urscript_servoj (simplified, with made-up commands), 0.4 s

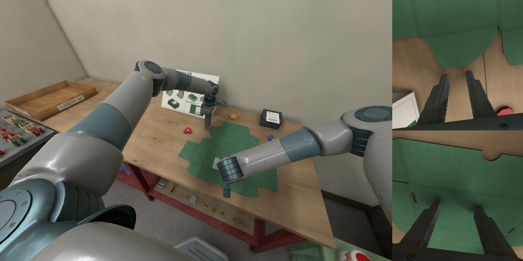R joints 93 2 -120 123 -134 83 -51, 512 46 19, 56 3 -83, -6 100 0, 60. L joints 97 25 -125 63 -68 65 -55, 755 263 27, 1 0 -100, -100 -6 -1, 30. Torso joints 669. Base. Head 26 43. Camera 127 37 600, 65 32 -68, 44 -90 0
right: servoj([1.6318, 0.0417, -2.0987, 2.1402, -2.3353, 1.4410, -0.8986])
right: rq_move(136)
left: servoj([1.6946, 0.4365, -2.1778, 1.0954, -1.1950, 1.1383, -0.9645])
left: rq_move(196)
set_torso([0.669])
set_base([0.000, 0.000, 0.0000])
set_head([0.4605, 0.7507])

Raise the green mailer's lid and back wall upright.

right: servoj([1.6154, 0.0442, -2.1096, 2.1187, -2.3364, 1.4145, -0.9123])
left: servoj([1.6599, 0.4117, -2.1626, 1.0570, -1.2018, 1.1357, -1.0515])
set_torso([0.668])
set_base([0.000, 0.000, -0.0001])
